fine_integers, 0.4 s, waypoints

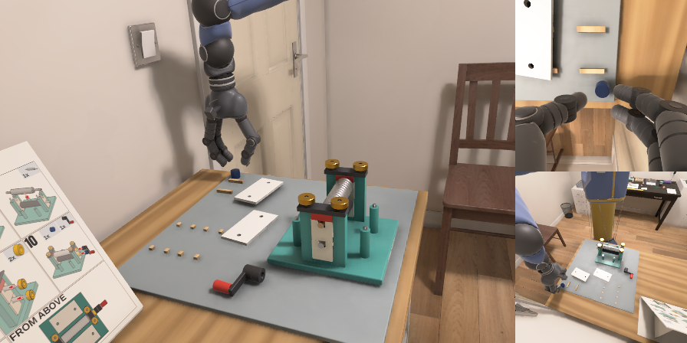R 903 -369 64, -4 -6 -100, 90 -43 -1, 33, tips 0 -30 176, 15 26 178, -15 25 178. Camera 777 613 429, 7 -92 -38, -100 -4 -8
90303,-36874,6402,26271,16648,-980,3339,0,-3049,17633,1517,2567,17771,-1517,2514,17787

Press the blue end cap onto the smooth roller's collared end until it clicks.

90337,-36726,6249,26178,16642,-943,3093,0,-2792,17632,1517,2530,17771,-1517,2623,17796
